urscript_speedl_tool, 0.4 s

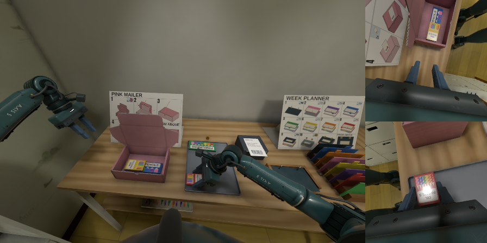R 57 541 289, -54 84 5, 7 -1 100, 51. L -392 363 393, 35 94 -3, -9 0 -100, 32. Base. Head -4 38. Camera 570, 0 61 79, 100 0 0

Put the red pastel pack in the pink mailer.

speedl(in_tool([0.145, 0.019, -0.039, -0.01, 0.00, 0.01]), a=5) # right
rq_move(152) # right
speedl(in_tool([0.000, 0.000, 0.000, 0.00, 0.00, 0.00]), a=5) # left
rq_move(181) # left
set_base([0.000, 0.000, 0.000])
set_head([0.00, 0.00])
